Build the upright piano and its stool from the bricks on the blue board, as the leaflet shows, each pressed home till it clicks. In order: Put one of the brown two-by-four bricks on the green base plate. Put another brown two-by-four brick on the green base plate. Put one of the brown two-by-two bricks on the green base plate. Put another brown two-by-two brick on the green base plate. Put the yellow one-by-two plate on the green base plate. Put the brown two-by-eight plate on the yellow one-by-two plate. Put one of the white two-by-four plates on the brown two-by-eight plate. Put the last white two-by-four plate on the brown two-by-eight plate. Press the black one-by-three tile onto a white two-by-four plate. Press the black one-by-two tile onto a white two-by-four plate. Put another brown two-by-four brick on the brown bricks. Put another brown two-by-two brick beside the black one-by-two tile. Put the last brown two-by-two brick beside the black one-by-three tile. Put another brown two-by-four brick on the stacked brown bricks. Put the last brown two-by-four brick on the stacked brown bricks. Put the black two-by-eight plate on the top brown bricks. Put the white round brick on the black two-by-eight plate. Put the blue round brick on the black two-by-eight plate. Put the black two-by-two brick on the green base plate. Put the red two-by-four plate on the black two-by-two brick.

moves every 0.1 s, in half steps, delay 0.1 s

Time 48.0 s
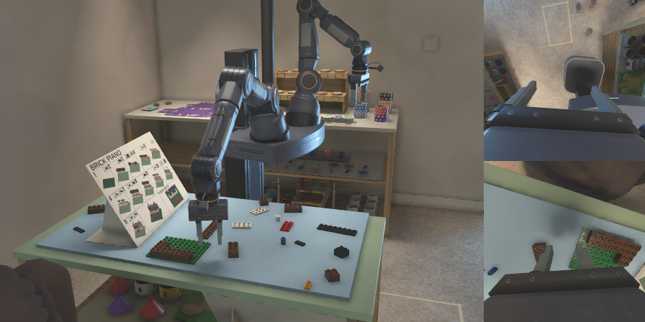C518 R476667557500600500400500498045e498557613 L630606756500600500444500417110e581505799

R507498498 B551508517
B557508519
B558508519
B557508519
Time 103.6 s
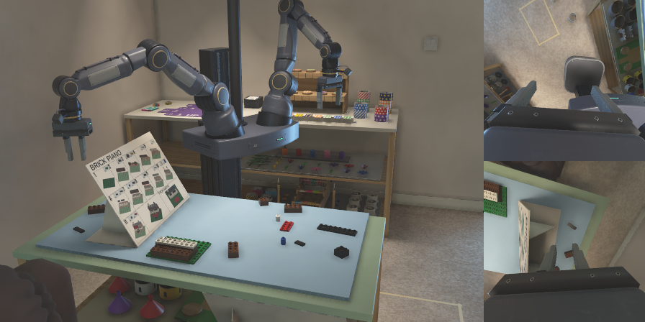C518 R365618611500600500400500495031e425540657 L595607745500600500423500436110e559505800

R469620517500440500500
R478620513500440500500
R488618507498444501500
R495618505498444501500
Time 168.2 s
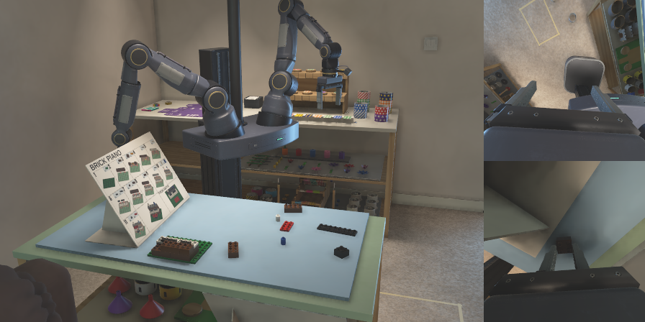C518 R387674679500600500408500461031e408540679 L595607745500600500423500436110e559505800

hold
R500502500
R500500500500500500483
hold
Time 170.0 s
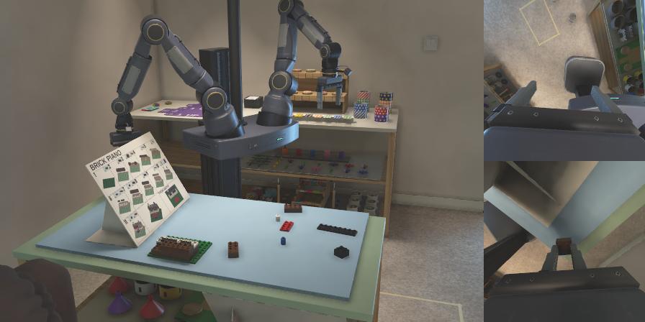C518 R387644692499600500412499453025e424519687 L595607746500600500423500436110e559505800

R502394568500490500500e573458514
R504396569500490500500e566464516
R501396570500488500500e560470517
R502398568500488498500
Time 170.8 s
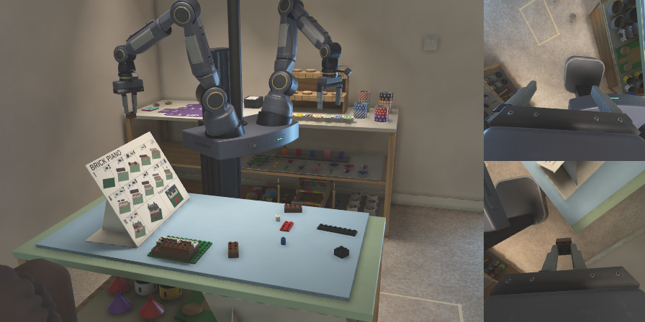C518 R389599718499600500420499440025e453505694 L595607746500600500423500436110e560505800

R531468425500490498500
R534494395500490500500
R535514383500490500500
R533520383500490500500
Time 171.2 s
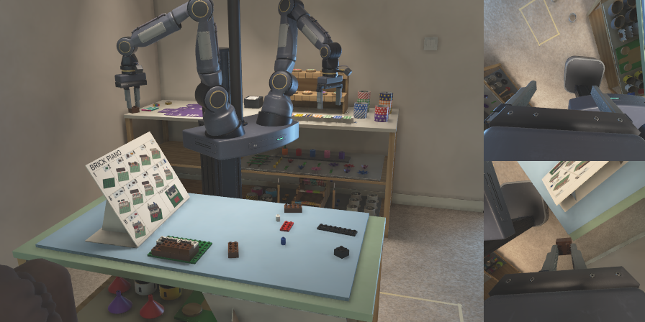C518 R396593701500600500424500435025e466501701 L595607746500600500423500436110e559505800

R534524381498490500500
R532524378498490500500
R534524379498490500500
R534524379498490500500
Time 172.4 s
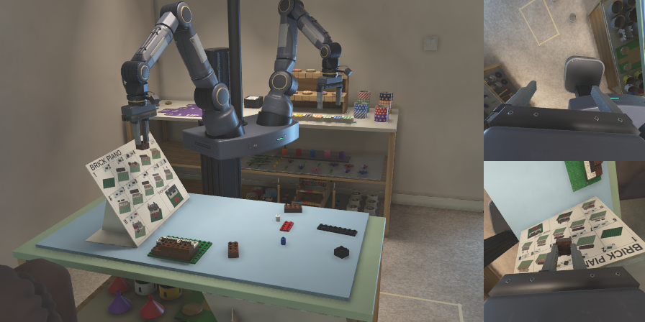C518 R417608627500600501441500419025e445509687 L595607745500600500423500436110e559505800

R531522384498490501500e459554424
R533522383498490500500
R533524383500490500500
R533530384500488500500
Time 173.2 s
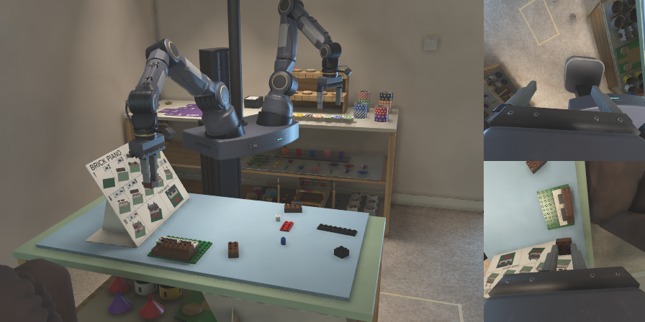C518 R432625574500600500455500411025e436539650 L595607745500600500423500436110e559505800

R509610465498488500500
R504616484500488500500
R499606496500492500500
R498586501498494501500
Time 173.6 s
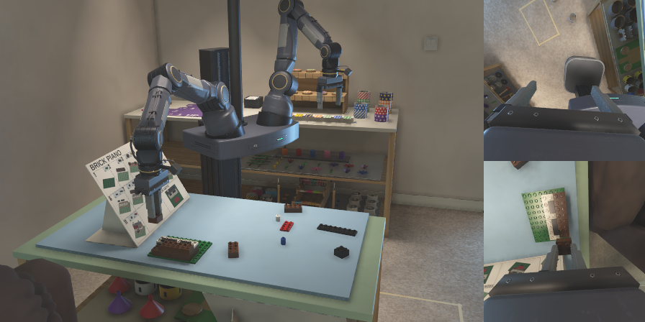C518 R434649567500600501462501407025e438558639 L595607745500600500423500436110e559505800

R497562503498496501500
R499540504
R499518504
hold
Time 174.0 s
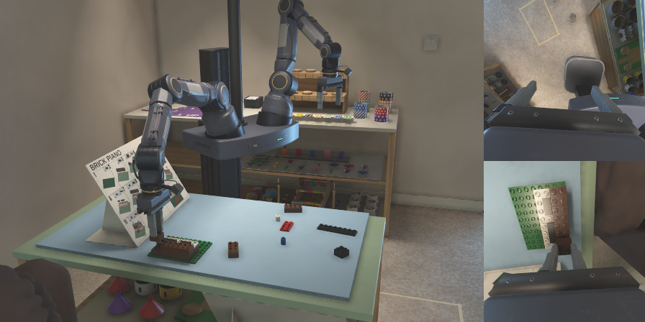C518 R434662567500600500464500407025e438567636 L595607745500600500423500436110e559505800

hold
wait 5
R499496504
hold
hold
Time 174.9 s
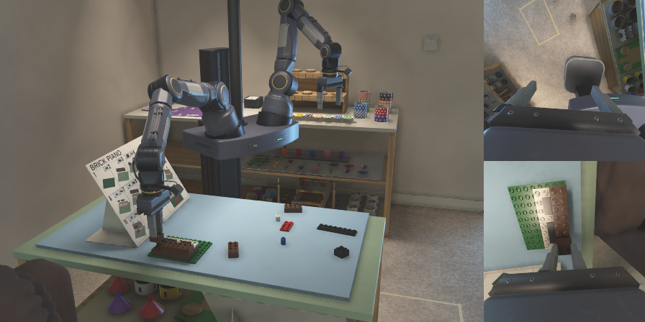C518 R433662567499600500464500407025e438567636 L595607745500600500423500436110e559505800

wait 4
R501504502500498500500
R501510502
R501516502
R500520502
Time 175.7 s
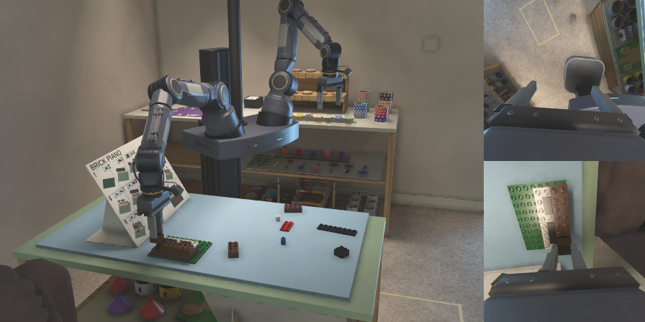C518 R434663567500600500465500406025e438568636 L595607745500600500423500436110e559505800

R500518502
R500510502
R503506505
R503504505
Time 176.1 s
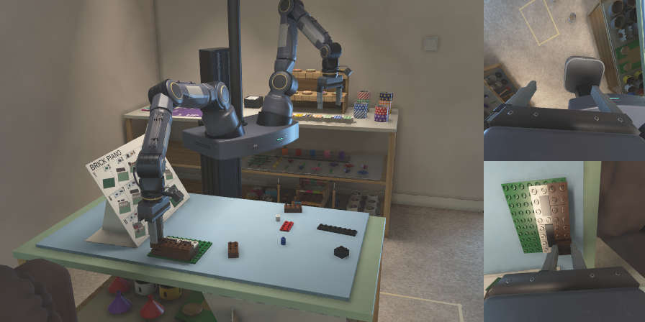C518 R434667567499600500465500406025e438571635 L595607745500600500423500436110e559505800

hold
R501500502
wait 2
R501506502
R501514502
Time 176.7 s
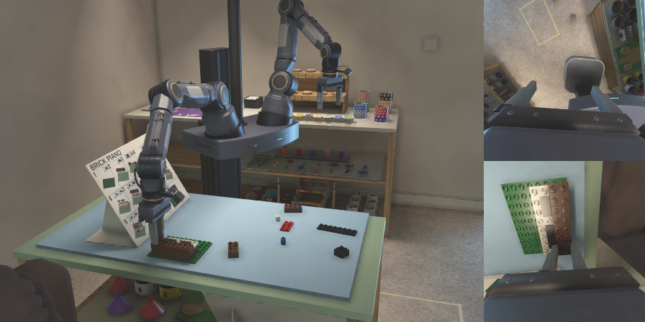C518 R434668567499600500465500406025e438571635 L595607745500600500423500436110e559505800

R501516502
R501518502
hold
hold
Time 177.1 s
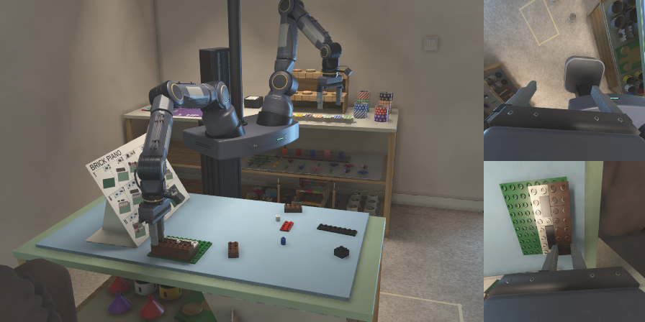C518 R434669567499600500465500406025e438572635 L595607746500600500423500436110e560505800

hold
R501506502500500498510
R500498502500500498506
hold
hold
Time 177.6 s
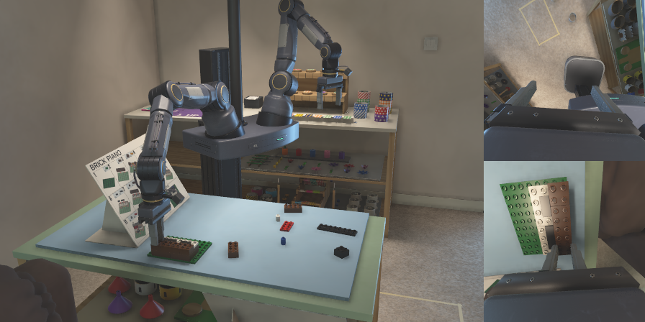C518 R434669567500600500465500406026e438572635 L595607745500600500423500436110e559505800

R501496504
hold
R500496502
hold
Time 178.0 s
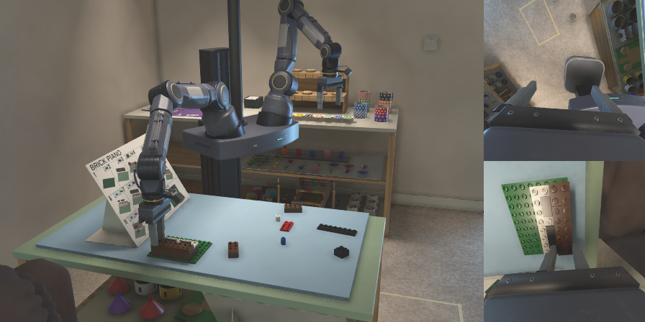C518 R434669567500600500465500406031e438571635 L595607745500600500423500436110e559505800

hold
R505474505
R516450512500498500500
R546442532500496502500e499428520
R578450552500494500500e506416524
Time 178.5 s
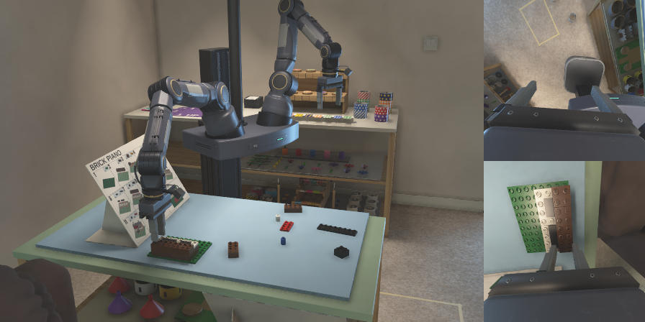C518 R435664568500600500465500406031e438567636 L595607745500600500423500436110e559505800

R597468565500492500500
R604486571500492500500
R608498572500492500500
R608502572500492498500
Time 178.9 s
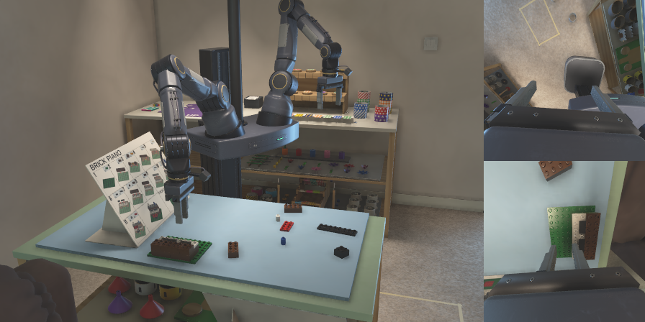C518 R455657581499600500470500404031e442550641 L595607745500600500423500436110e560505800

R605504573500492498500
R607504574500492500500
R606504572500492500500
R610504572502492500500
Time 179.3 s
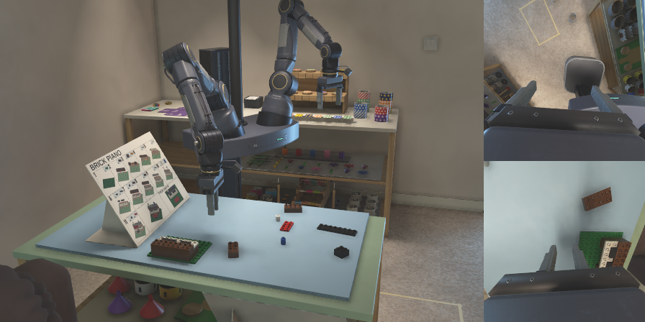C518 R475658594500600499475499403031e452541642 L595607745500600500423500436110e560505800

R606504572502494500500e556490497
R607504574500492498500
R604504571500492498500
R606504572500492500500
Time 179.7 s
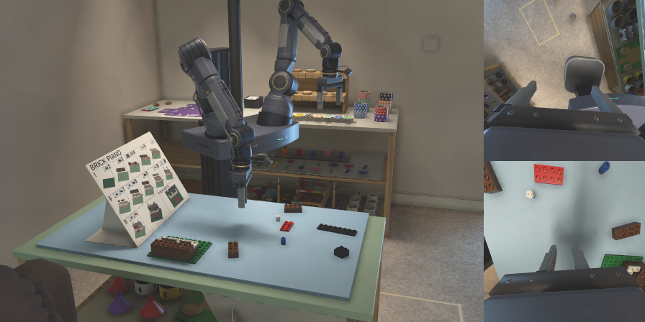C518 R501659611500600500482500402031e465538642 L595607745500600500423500436110e559505800

R608506572500492500500
R608506572500492500500
R606512572500494500500
R597520567500494500500
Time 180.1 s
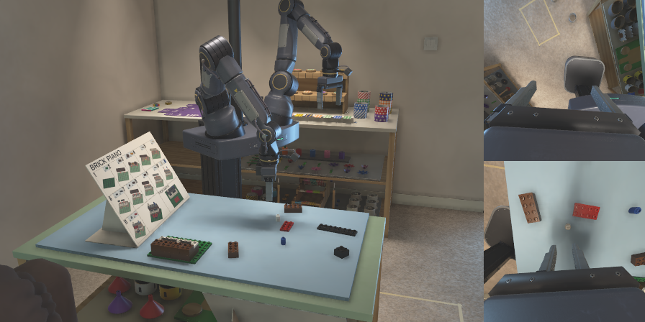C518 R522661625500600500487500401031e483538643 L595607745500600500423500436110e559505800

R583532558500494498500
R565542545500494498500
R535540523
R512534509
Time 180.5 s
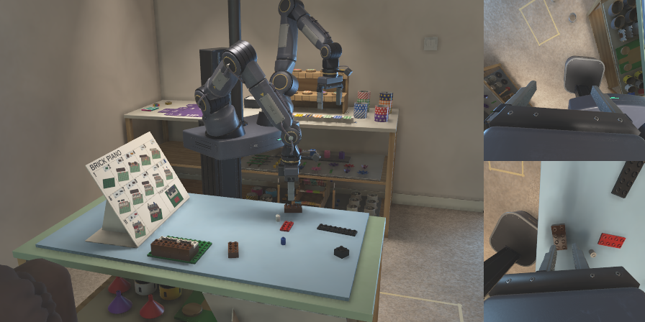C518 R543668639500600500492500400031e501543645 L595607745500600500423500436110e559505800

R501520502
hold
hold
hold
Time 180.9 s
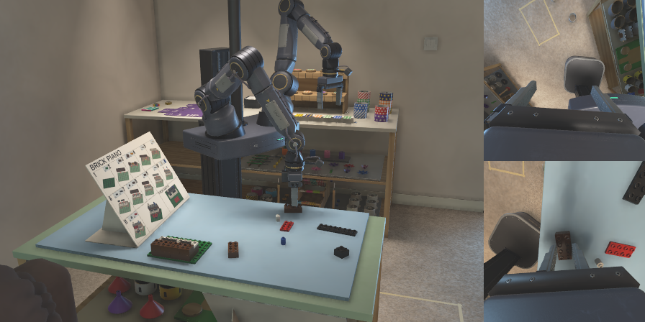C518 R545673640500600500492500400031e505547644 L595607745500600500423500436110e559505800

hold
hold
R496500499
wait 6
R495506503500498500500
R493510504
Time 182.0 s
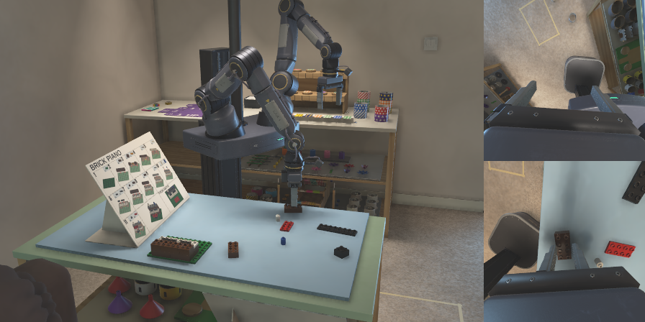C518 R545673640500600500492500400031e505547644 L595607745500600500423500436110e559505800

R495510505
R497508503
hold
R500502500
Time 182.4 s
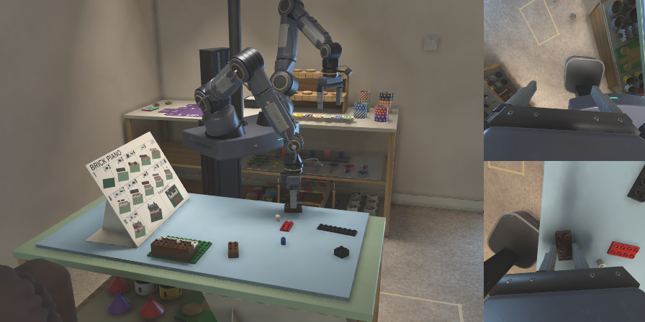C518 R544675641500600500493500400031e506548644 L595607745500600500423500436110e559505800

R500500500500500500483
hold
hold
hold
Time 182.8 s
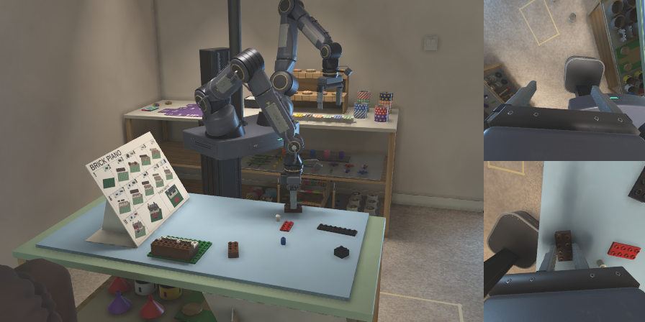C518 R544675641500600500493500400031e506548644 L595607745500600500423500436110e559505800

hold
hold
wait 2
R493474496
R481450487500502500500
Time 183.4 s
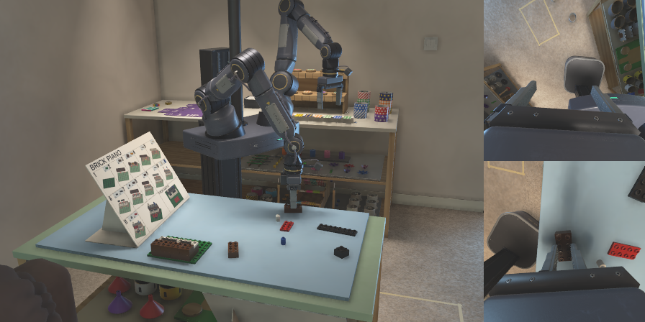C518 R544675641500600500493500400025e506548644 L595607745500600500423500436110e559505800

R453440464500506500500e430462493
R427444439500508500500
R410458422500508500500
R403472416500508500500
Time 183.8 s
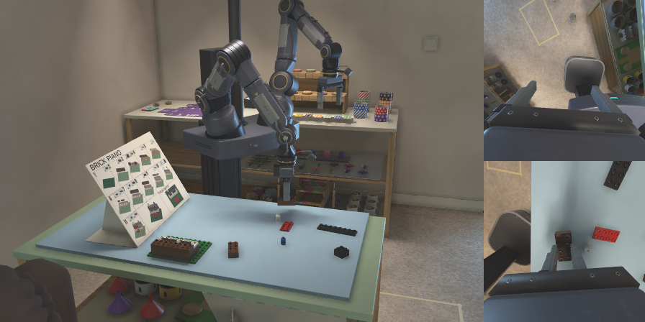C518 R535664633500600500490500401025e492541643 L595607745500600500423500436110e559505800

R403480416500508500500
R399484415500508500500
R399486415500508500500
R401486416500510500500
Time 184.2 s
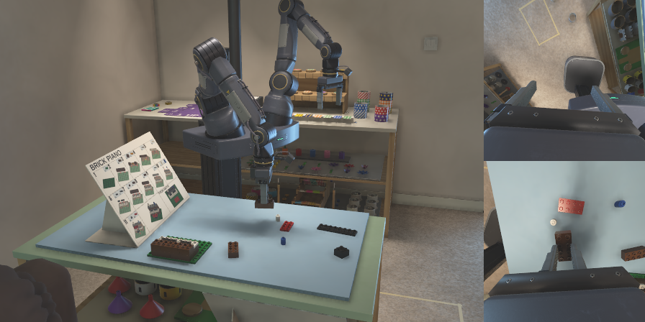C518 R514659614500600500484500401025e473539641 L595607745500600500423500436110e559505800

R403486416500510502500
R401486416498508501500
R403484416498508500500e444526494
R405486417500508500500
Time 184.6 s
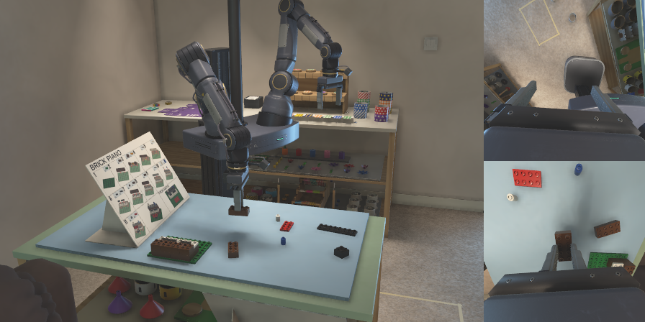C518 R493656595500600500477500403025e460542640 L595607745500600500423500436110e559505800

R403486416500508500500
R401486416498510500500
R401492418498510501500
R405500419500508502500
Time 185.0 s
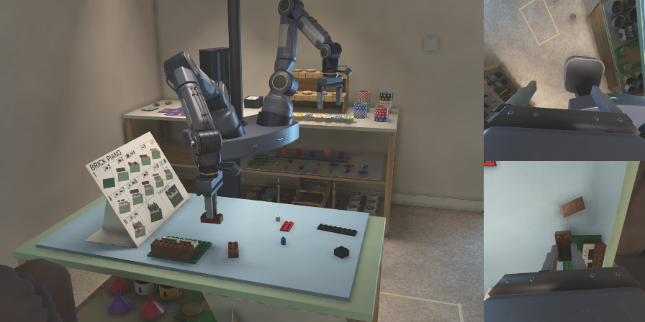C518 R472654577500600500471501404025e451550638 L595607745500600500423500436110e559505800

R420514431500506500500
R437528445498506500500
R465536469498504501500
R486532488
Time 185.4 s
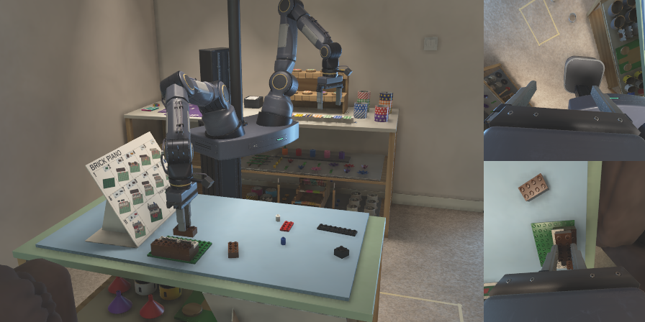C518 R454657562501600501466501406025e448566633 L595607745500600500423500436110e559505800

R496518499
R500504502
hold
hold
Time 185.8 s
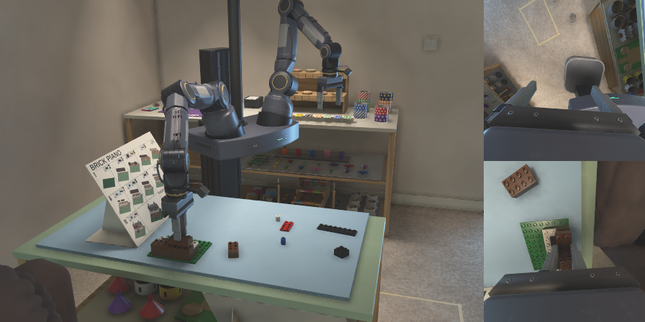C518 R452662560500600500465500406025e449571631 L595607745500600500423500436110e559505800

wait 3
R501496502
hold
R501496504
hold
hold
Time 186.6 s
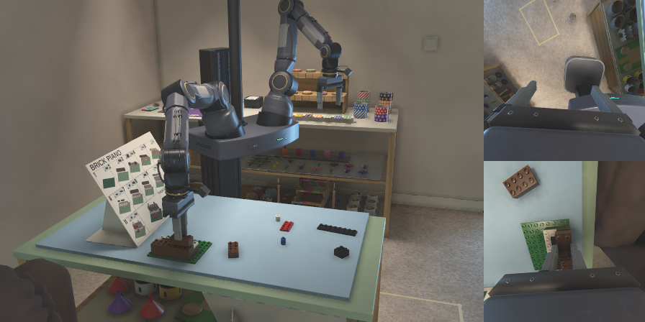C518 R453662560500600500465500406025e449571632 L595607745500600500423500436110e559505800

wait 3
R500502500
R500508500
R502508500
R500504502
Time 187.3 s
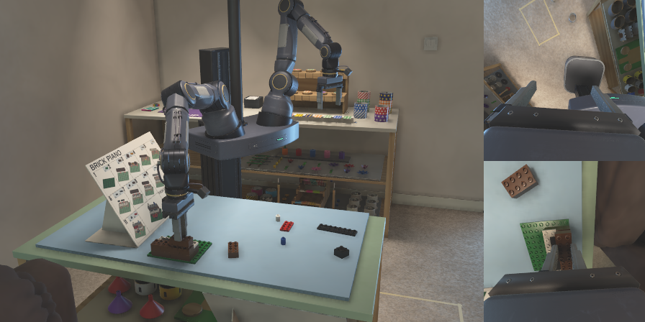C518 R453663560500600500465500406025e449572631 L595607745500600500423500436110e559505800

R500500502
hold
hold
R500512502
R500522502
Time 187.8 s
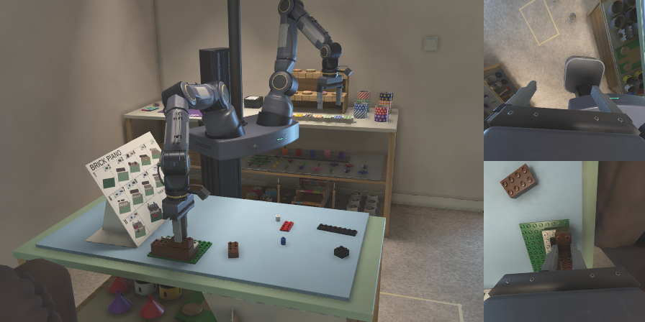C518 R453663560500600500465500406025e449572631 L595607745500600500423500436110e559505800

R500528502
R500532502
R500528502
hold
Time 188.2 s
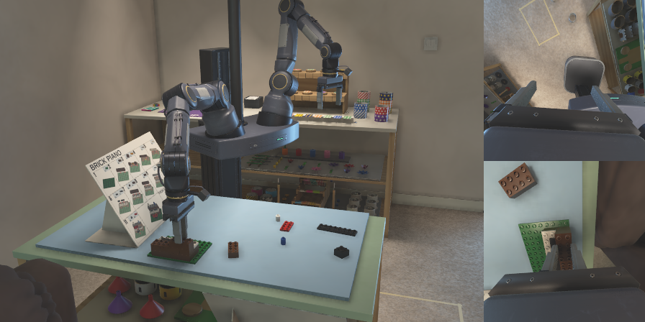C518 R453664560500600500465500406025e450574631 L595607746500600500423500436110e559505800

hold
R500514502500500500510
R500500502500500500506
R501498502
hold
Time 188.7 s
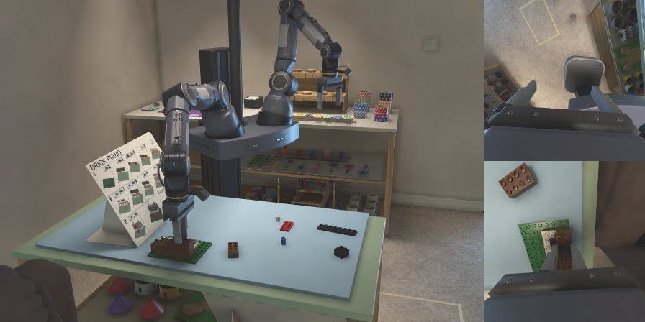C518 R453664560500600500465500406027e449573631 L595607745500600500423500436110e559505800

hold
hold
R500498502
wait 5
R503476503500506500500
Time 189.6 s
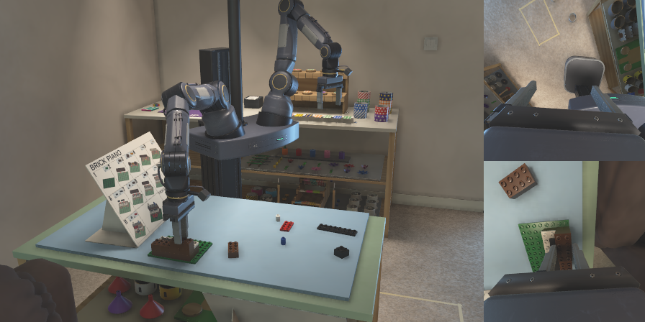C518 R453664560500600500465500406031e449573631 L595607745500600500423500436110e559505800

R509456504500516500500
R533450508500534500500
R558462514500552500500
R576482517500564500500
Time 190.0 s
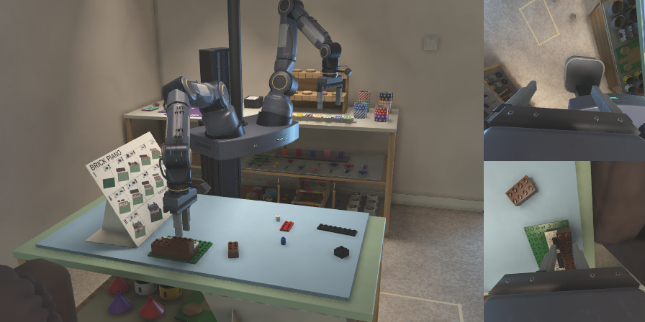C518 R456658560500600500453500412031e450567632 L595607745500600500423500436110e559505800

R580502518500564500500e533482498
R583516521500566500500
R580522520500566500500
R578530519500568500500
